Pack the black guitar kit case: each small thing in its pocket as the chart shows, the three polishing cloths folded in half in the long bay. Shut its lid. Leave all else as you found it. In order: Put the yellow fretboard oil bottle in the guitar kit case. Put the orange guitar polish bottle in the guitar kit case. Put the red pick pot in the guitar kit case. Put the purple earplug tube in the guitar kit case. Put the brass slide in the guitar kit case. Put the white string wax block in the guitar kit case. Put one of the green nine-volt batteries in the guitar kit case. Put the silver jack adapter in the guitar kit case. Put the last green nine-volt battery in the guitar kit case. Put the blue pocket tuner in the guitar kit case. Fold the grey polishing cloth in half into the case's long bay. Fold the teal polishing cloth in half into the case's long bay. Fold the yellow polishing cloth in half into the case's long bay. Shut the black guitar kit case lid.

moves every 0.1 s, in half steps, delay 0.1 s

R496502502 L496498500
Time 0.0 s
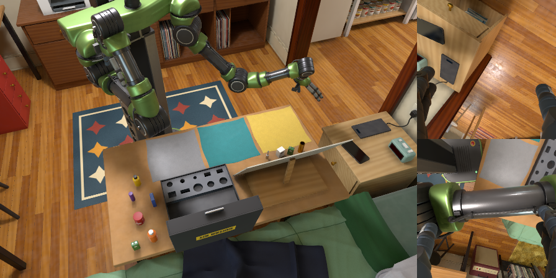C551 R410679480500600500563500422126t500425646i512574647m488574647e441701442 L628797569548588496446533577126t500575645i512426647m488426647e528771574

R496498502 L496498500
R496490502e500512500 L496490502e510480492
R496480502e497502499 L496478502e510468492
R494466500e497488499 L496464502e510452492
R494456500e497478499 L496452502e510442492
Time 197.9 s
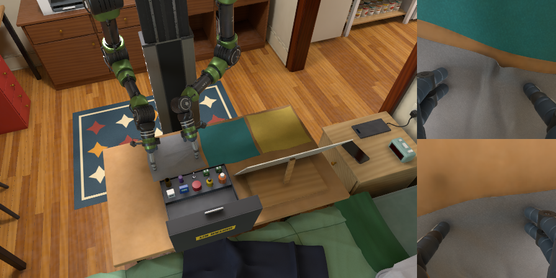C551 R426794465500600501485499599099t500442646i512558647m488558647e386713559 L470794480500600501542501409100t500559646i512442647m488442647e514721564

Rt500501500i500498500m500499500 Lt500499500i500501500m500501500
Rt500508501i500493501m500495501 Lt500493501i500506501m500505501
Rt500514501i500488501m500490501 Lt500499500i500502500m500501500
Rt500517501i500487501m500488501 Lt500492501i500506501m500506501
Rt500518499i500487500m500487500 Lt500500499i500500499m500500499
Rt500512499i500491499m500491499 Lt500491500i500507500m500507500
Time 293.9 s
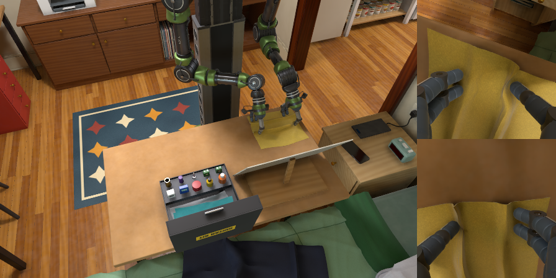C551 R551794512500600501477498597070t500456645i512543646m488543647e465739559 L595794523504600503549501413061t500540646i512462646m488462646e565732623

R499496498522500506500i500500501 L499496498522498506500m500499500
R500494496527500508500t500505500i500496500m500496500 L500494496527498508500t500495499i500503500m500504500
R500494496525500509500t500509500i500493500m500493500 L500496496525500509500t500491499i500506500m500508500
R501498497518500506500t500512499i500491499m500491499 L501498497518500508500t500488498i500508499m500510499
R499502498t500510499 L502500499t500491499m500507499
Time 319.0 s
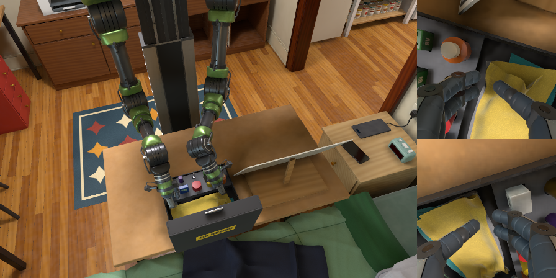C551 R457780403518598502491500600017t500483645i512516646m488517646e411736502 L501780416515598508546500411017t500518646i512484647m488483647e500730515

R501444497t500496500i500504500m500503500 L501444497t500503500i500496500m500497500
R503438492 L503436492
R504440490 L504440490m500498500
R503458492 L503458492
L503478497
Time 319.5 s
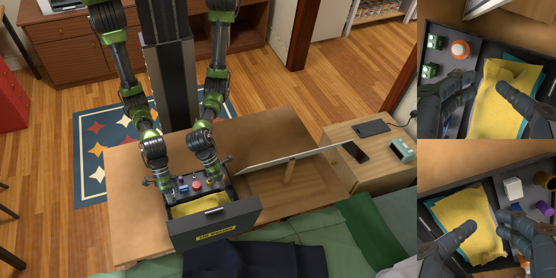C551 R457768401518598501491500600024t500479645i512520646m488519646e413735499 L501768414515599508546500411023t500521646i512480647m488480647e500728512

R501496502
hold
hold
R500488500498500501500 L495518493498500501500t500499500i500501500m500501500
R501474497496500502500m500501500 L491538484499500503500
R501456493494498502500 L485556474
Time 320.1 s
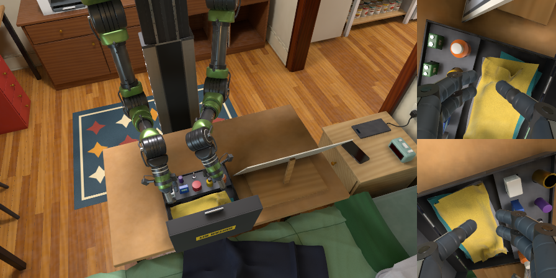C551 R457766401517598501491501600024t500479645i512520646m488520646e413734498 L501770413515599508546500411023t500520646i512480647m488481647e500728511

R501444493493498503500t500499500i500501500m500502500 L483564470
R501434491493496503500 L484566472498500501500
R500428489491496504500t500498500i500502500 L488564477
R502424488491496504500 L491554484
R502424488491498504500m500501500 L497542488
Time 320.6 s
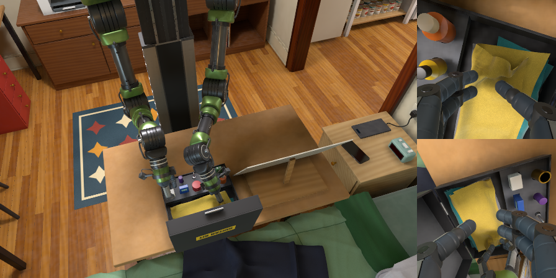C551 R457752398515599495488506599027t500477645i512522646m488521646e415733494 L498784407514599508546500411022t500520646i512481647m488481647e498725506

R502424488491498504500 L506528489
R501424487490496502500t500499500i500501500m500502500 L519516488
R502424484490496502500m500501500 L529508486
R504424479490496502500t500498500i500502500m500502500 L534502484
R508428473490496502500t500499500m500501500 L537500480
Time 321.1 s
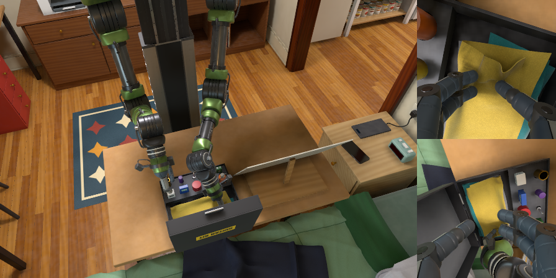C551 R457735394513598489486513598030t500476645i512523646m488523646e418730487 L502788403514599508546500411022t500520646i512481647m488481647e499722502

R510432468489496500500t500498500i500502500m500502500 L537498480
R513436462488496498500 L539500479
R514438460488498498500i500502500m500502500 L537498480
R513438458488498498500t500499500i500501500 L536496483
R513438458488496498500t500499500i500502500 L531496487
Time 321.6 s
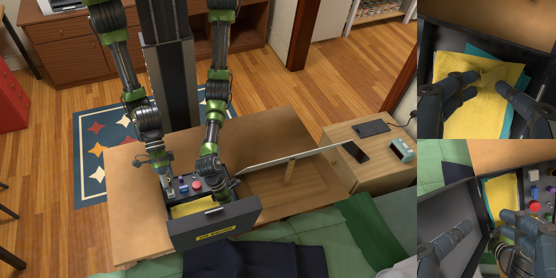C551 R460721385514597481484521596034t500474645i512525647m488525647e422724478 L510788398514599508546500411022t500520646i512481647m488481647e502719498

R513436458488496496500t500499500i500501500m500501500 L524490490
R515438459488496496500t500498500i500502500m500502500 L515484494
R515438459488496496500i500501500 L504470498
R514438460488496498500i500501500 L494454502
R511444463490496498500t500499500i500501500 L486436508
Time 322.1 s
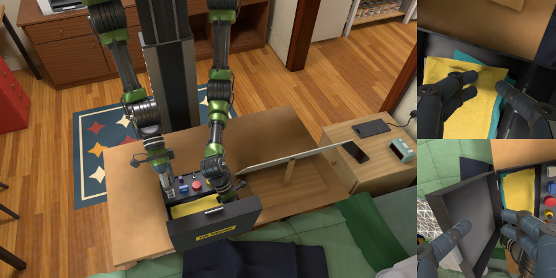C551 R463707375517595473481530594038t500472645i512527647m488527647e425717469 L513783395514599507546500411022t500520646i512481647m488481647e503718496

R510450468490498498500 L479424511
R508464477 L471422519
R505474485 L468428522
R503486492497500499500 L475452519
hold
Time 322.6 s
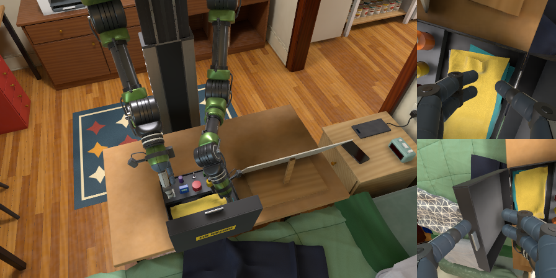C551 R465699369518594470481534592039t500471645i512528647m488528647e427713464 L507768398514599507546500411022t500520646i512481647m488481647e501720499

R501500502 L496494506
hold
hold
R513500501503498503500 L498496510
R531502496510498504500i500499500m500499500 L494492516
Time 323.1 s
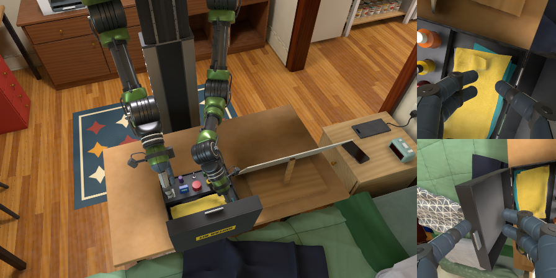C551 R465700369518594470480534592039t500471645i512528647m488528647e427712463 L506767399514599507546500411022t500520646i512481647m488481647e501720499

R554504489516498508500t500504499i500497499m500497499 L490488524
R568506482524498512500t500503500i500497500m500498500 L486486530
R581508477528498514500m500498500 L483482537
R585508475530498514500i500498500m500498500 L480480545
R580510478528498514500t500502500 L478480557
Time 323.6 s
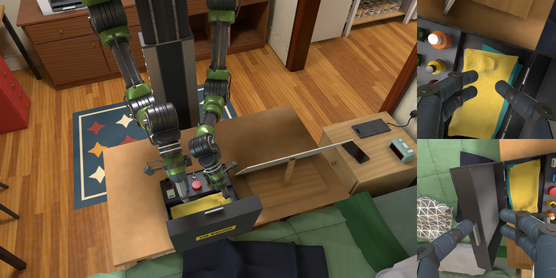C551 R479701364510599487477515596034t500474645i512525646m488525646e437698455 L503764405514599507546500411022t500520646i512481647m488481647e500723504

R568510482524498512500 L476480568
R555510486521498509500t500503500i500498500m500498500 L474482582
R545510488516500506500t500501500 L473484591
R537510489513500505500t500503500i500498500m500498500 L473486596
R530512490511498506500t500501500 L475486597
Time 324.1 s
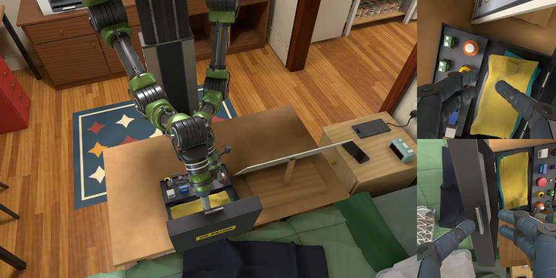C551 R492704360503600504476497597029t500477645i512523646m488523646e445681448 L498759421514599507546499411022t500520646i512481647m488481647e500730517

R527508491510498504500t500503500i500498500m500498500 L480488597
R524504494510498502500t500499500i500500501m500500501 L489492598500500500500
R517502499507500501500 L506498597496494500500
R509506505 L522504595490490498500
R502506510500500500500 L540508592486486497500
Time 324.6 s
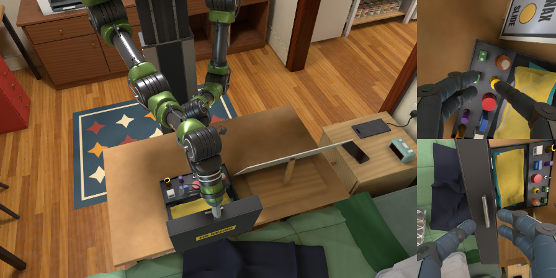C551 R497706357500599512475488596028t500477645i512522647m488522647e449666445 L497758442514599504548497413022t500520646i512481647m488481647e502736535

R500504511m500500499 L551512585483484496500
R498500512i500500499 L558514582483484496500
R496500510 L557518580483484496500
R492502512 L557518580484484498500
R492502512 L555516581484484498500
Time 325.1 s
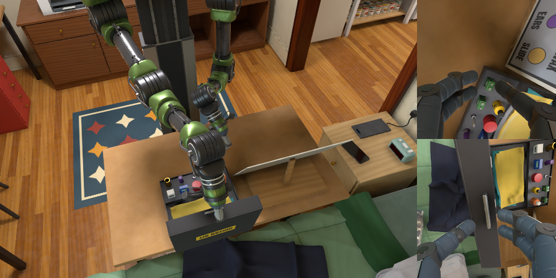C551 R498709357500599512475488596028t500477645i512522646m488522646e449665445 L510760459516598493558485420022t500520646i512481647m488481647e509739558

R492500512 L552514574486484497500
R494498511 L544512564488486496500
R494496511 L533510547490490498500
L521508535492494497500
L510506520
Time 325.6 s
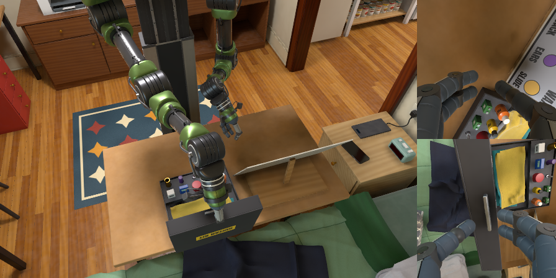C551 R498710358500599512475488596028t500477645i512522646m488522646e449667445 L519763471518597486565477427022t500520646i512481647m488481647e513736576

L502504510499498498500
hold
hold
hold
hold
R492492512
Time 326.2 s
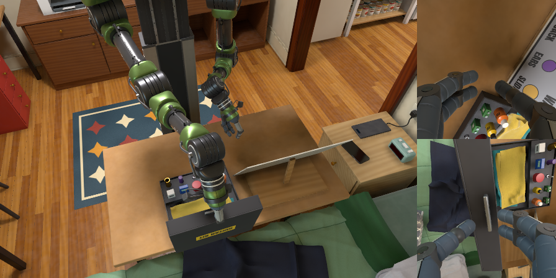C551 R498711358500599512475488596028t500477645i512522646m488522646e449667445 L520763472519597486565477428022t500520646i512481647m488481647e513736578

R492492512 L496502502
hold
L496504502
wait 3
R492496512t500501500i500499500m500499500
R492498512t500502500
